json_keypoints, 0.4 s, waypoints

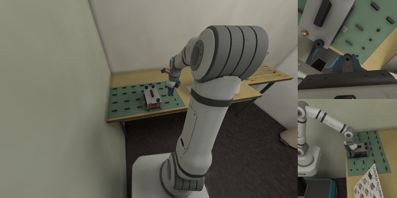R 510 -67 978, 0 0 -100, 70 -71 0, 25. Camera 4 142 1456, 70 -7 -72, -10 -99 0
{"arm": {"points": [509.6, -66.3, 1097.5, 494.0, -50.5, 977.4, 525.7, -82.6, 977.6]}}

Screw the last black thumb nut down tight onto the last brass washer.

{"arm": {"points": [498.9, -18.8, 1101.7, 481.9, -19.4, 981.6, 516.4, -17.0, 981.7]}}
